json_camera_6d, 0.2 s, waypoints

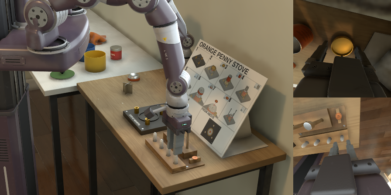R 88 157 1501, -2 90 44, 43 40 -81, 28. L 154 -34 2038, -1 90 44, 43 40 -81, 88. Base. Camera 877, 1 -90 -44
{"right": {"position": [0.088, 0.157, 1.501], "rotation": [0.901, -0.171, 0.399, 0.433, 0.403, -0.806], "gripper": 0.028}, "left": {"position": [0.154, -0.034, 2.038], "rotation": [0.904, -0.179, 0.387, 0.427, 0.399, -0.812], "gripper": 0.088}, "base": [0.000, 0.000, 0.000]}

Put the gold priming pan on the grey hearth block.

{"right": {"position": [0.088, 0.157, 1.501], "rotation": [0.901, -0.170, 0.399, 0.433, 0.404, -0.806], "gripper": 0.028}, "left": {"position": [0.154, -0.034, 2.037], "rotation": [0.904, -0.183, 0.385, 0.426, 0.406, -0.808], "gripper": 0.065}, "base": [0.000, 0.000, 0.000]}
